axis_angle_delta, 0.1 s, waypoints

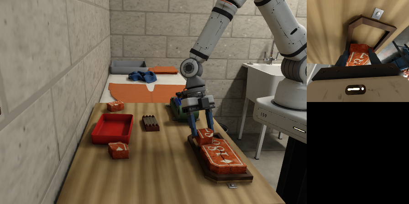R 502 -23 69, 1 44 -90, -100 1 0, 61. Base. Camera 1018 586 436, -44 -84 -32, -89 45 3

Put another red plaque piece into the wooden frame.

position: -0.2 0.3 -1.9; rotation: 0.34 -0.12 0.93 0.5; gripper: 4.9
base: -0.1 0.0 0.0
